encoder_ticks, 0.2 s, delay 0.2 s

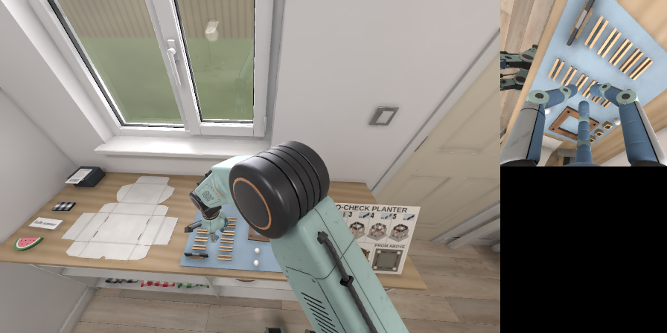R joints -44 40 97 -9 38 48, 362 372 117, 1 0 -100, 100 7 1, 24, tips 0 -20 146, 17 10 146, -17 10 147. Torso joints 284. Base. Camera 54 215 790, 73 5 -69, 6 -100 0
1543,2500,3154,1942,2478,2591,24,0,-20,146,17,10,146,-17,10,147,284,0,0,2048

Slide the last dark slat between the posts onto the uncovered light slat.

1447,2582,3089,1937,2468,2727,24,0,-20,146,17,10,147,-17,10,147,284,0,0,2048
